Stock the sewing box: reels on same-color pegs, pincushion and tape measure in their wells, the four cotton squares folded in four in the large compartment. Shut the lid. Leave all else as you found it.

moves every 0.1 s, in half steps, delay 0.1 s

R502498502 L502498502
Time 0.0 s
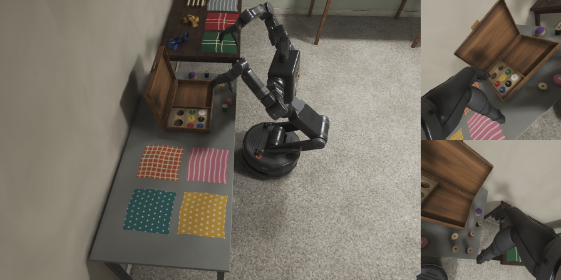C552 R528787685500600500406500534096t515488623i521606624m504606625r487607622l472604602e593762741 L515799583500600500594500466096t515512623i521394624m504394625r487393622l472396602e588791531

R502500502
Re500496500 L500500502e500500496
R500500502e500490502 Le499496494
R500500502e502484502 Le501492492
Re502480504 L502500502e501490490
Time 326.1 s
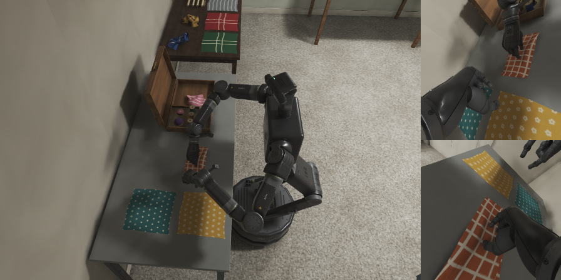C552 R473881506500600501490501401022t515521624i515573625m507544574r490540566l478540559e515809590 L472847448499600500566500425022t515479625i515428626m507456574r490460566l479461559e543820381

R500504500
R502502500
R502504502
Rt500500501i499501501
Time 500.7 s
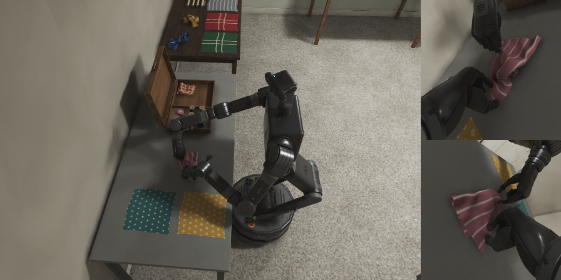C552 R446882514478597490542500409002t515535622i516560623m506543571r490540563l479539557e515825563 L465881478498600500586502448019t515477625i515429625m506456574r490460566l479461560e544858420

Rt499489502i498512502
R502504502t500493502i499511502r500500501l500500501
Rt501495501i499509502 L502504500502500500500
Rt501495501
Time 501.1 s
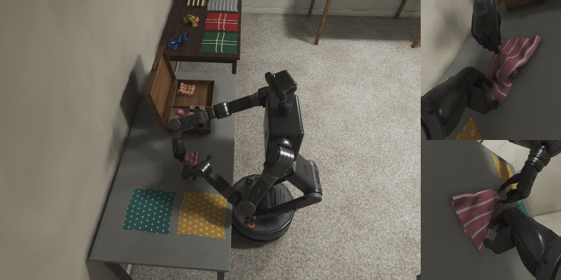C552 R446882515477597490542500409016t514525624i515569625m506543574r490540566l479539559e515825563 L465881479498600501585502448020t515477625i515429625m506456574r490460566l479461560e544858421

R502506502
hold
Rt501498500
Rt501503500i500499500 Lt500496500i499502500
Rt500506500i500494500 Lt500494500i499505500
R502504502 L502502502i500505500
Rt501506500i501493500 Lt500494500i500505500
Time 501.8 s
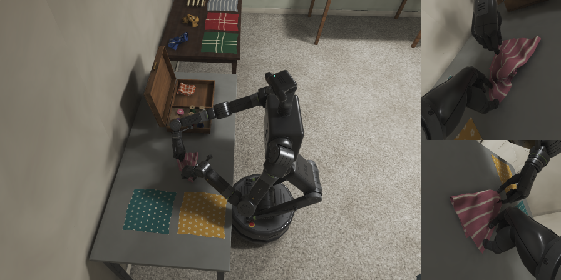C552 R446881514478597489543500409015t514526625i515568626m506543574r490540566l479539559e515825563 L465881478499600501586502448015t515475625i515432625m507456574r490460566l479461560e544858420

Rt500505500i501492500 L500502502t501494500i501506500
Rt500505500i501491499
Rt500505500i501490499 L500502502498500500500t500494500i500506500
Rt500505500i501490499 Lt500494500i500505500
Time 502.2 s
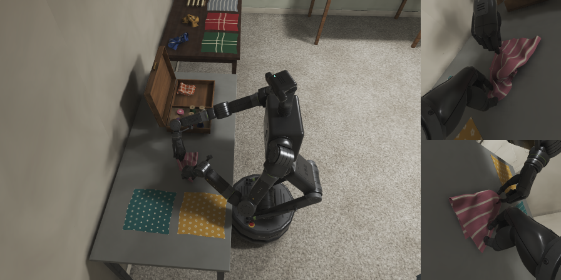C552 R446881514478597489543500410006t515532625i515563626m506543574r490540566l479539559e515825563 L465881478499600501586502448007t515469625i516438626m507456574r490460566l479461560e544858420

Rt500505500i501491499 Lt500494500i501506500
Rt500505500i501490499 Lt500493499i501506500
Rt500505499i501491498 Lt500493499i501506500
Rt500506500i501491498 Lt500493499i500506499
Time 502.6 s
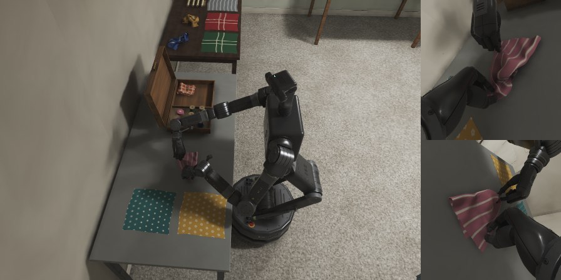C552 R446881514478597489543500409000t515538625i516556627m506543574r490540566l479539559e515825563 L465881478499600500586501448000t515463625i516445626m506456574r490460566l479461560e544858421

Rt500506500i501493498 Li501507499
L502500500t500493500i501507498
R502500504t500506499 L502496500i500502499
R502494504t501510496i502488496m500500499 L502490500t501489496i502512496m500500499r500500499l500500499
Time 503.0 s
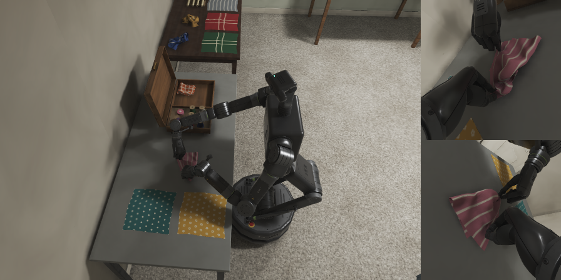C552 R446881515478597490542500409000t515542625i516553626m506543574r490540566l479539559e515825563 L464881479498600500586501448000t514461626i516446626m506456574r490460566l479461560e544858421

R502484504t503520491i504478491m500500497r500500497l501501498 L502482502t503477490i504523490m500500497r500500497l500500498
R502472502t504529485i506469484 L502472502t504468484i506532484l501500497
R502466502m500500497r500500497l501500497 L504466502m500500497r500500497
R502466500m500500497r500500497l500500498 L502466502m500500497r500500497l501500497
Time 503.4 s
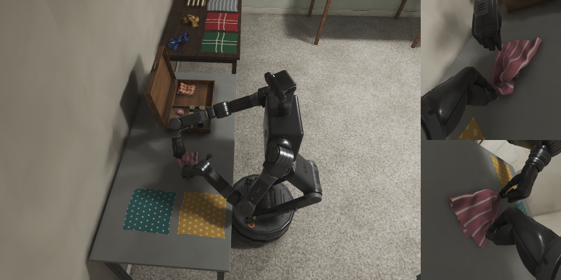C552 R446878515478597490542500409000t513543624i517550625m506543571r491540563l479540557e515825565 L464878478499600500586501448000t515461625i517448626m506456571r490460563l479461557e543857420

R502470500m500500497l500500498 L502470502m500500497r500500497
R502476502t504515494i502485494m500500497r500500497l500500498 L502478502m500500497r500500497l500500498
R502482502m500500497r499501498l500501498 L502484500m500500497r500500497l500500498
R502490502t503510497i499490496m500500497r499500497l500501498 L500490500m500500497l500499498
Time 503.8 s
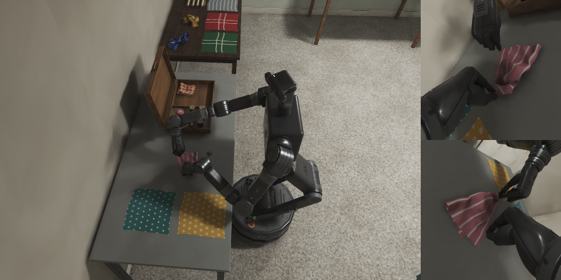C552 R446873515478597490542500409000t512545623i522548625m506543567r490540560l479540554e515824566 L465872478499600500586501448000t515461625i517448626m507456567r490460560l479461554e541856420

Rt502497501i495504501m500501498r500501499 Lm500500497r500499498l500499498
Rm500500503r500501502l500500501 Lm500500497
Rm500500506r500500505l501499504 L502498502m500499498r500499498l500499499
Ri500504501m500500506r500500505l501499504 Lr499499499
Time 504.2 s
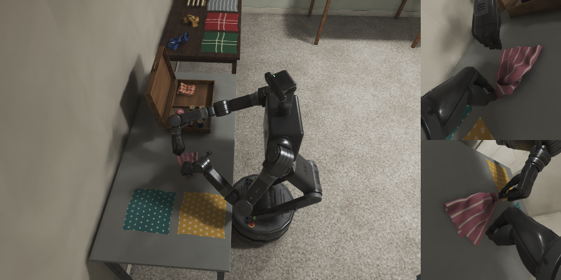C552 R446872515478597490542500409000t508544623i518548625m506543567r490541560l478540554e515824566 L464872478499600500586501448000t515461625i517448626m507456564r491459558l479460552e540856420

Rt506499500i501502501m500500504r500500504l500499503 Lm500499499r499499499l500499499
Rt505497500i500504501m500500503l500500502 Lr499499499l500499499
Rr500500502 L502498502r500498499
Rt505501500i501500500m500500501r499500500
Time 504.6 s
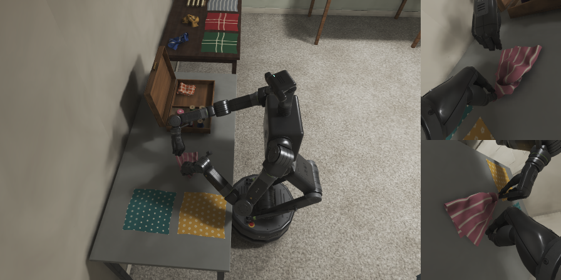C552 R446872515478597490542500409000t509544622i519548625m506543573r490541565l479539558e515824566 L464872478499600500586501448000t515461625i517448626m507455563r490458556l478459551e540856420

Ri501500500m500500498r500500498l500500498
Rm500500497r500500497
Rt504501500m500500497r500500497l500500498 L502498502
Rm500500497r500501498l501500498
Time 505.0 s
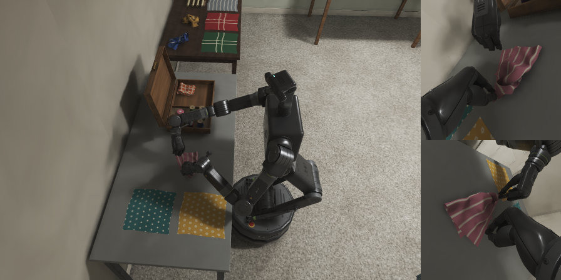C552 R446872515478597490542500409000t509545622i520548625m506543570r490541562l478540556e515824566 L465872479499600500586501448000t515461625i517448626m507455563r490457556l478458551e540856420

Ri501501501
Rt503495501i500505502m501500500l501500500 L502498502
R502498500500502498500t503483502i499516503m500500503r500500502l500500502
R502498500500504496500t502475501i498524502m500500505r500499505l500500503
R502498498502504496500t501479500i498522500r500498503
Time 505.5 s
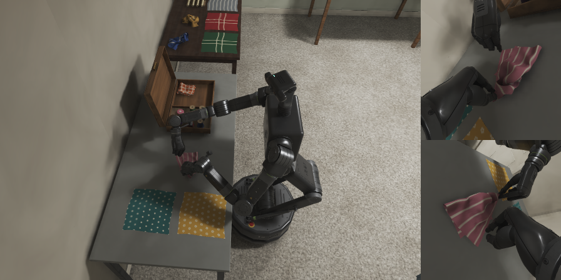C552 R446872514479597490541500409008t512530624i519562628m506543572r490541564l479540557e514823565 L465872479499600500586501448000t515461625i517448626m507455563r490457556l478458551e540856420

R502500498501506494500t501488500i498516499r500500502l500500502
R502500496503506494500t502496500i498505498m500500501r500500501
R501500494503508494500
R501500494503508494500t501501500i499498499
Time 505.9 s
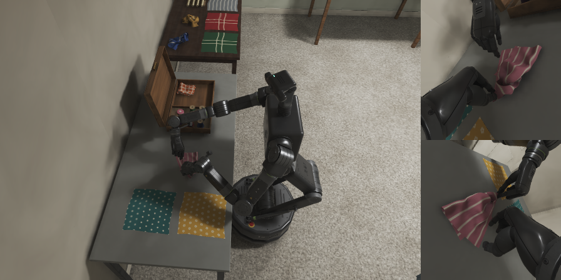C552 R446873513483598493537500407026t514519624i517575626m506543574r490540566l479540559e514822563 L465872479499600500586501448000t515461625i517448626m507455563r490457556l478458551e540856420

R502502496501508492500
R502500496501508492500i499499500e493480489
R502500496501508494500t501501501
R502502500503508494500
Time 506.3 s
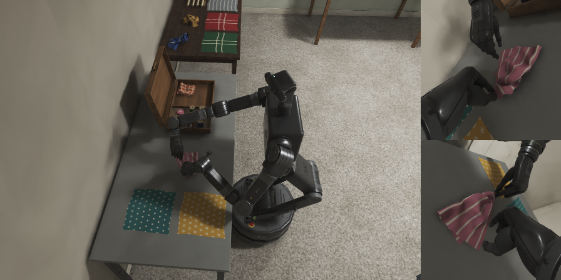C552 R446874512489599495531499405024t514520624i516574626m506543574r490540566l479540559e513819561 L465872479499600500586501448000t515461625i517448626m507455563r490457556l478458551e540856420

R502506498501506494500
R502510498502506496500
R502516498
R502520500500502498500
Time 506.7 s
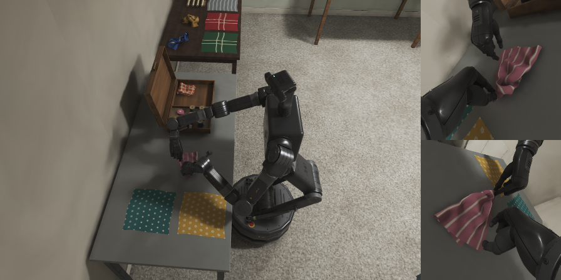C552 R446877512491600497528499404024t515520625i515574626m506543574r490540566l479540559e512817557 L465872479499600500586501448000t515461625i517448626m507455563r490457556l478458551e540856420

R502518500
R504514502e499476464
R504510502e500486478
R504506502e501494492
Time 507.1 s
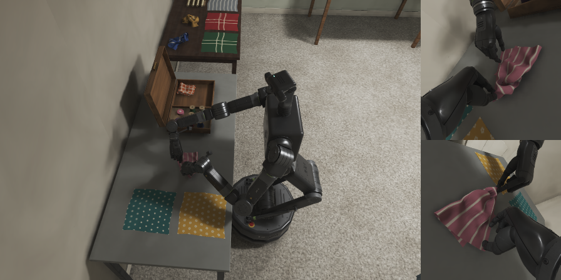C552 R446880511492600496527498404024t515520625i515574626m506543574r490540566l479540559e512813550 L465872478499600500586501448000t515461625i517448626m507455563r490457556l478458551e540856420

Re500502502
R502498504
hold
hold
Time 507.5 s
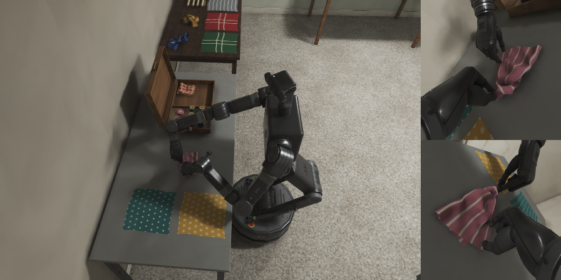C552 R446880512492600497527499404024t515520625i515574626m506543574r490540566l479540559e512813551 L465872479499600500586501448000t515461625i517448626m507455563r490457556l478458551e540856420

hold
R506500501
R506504501
hold
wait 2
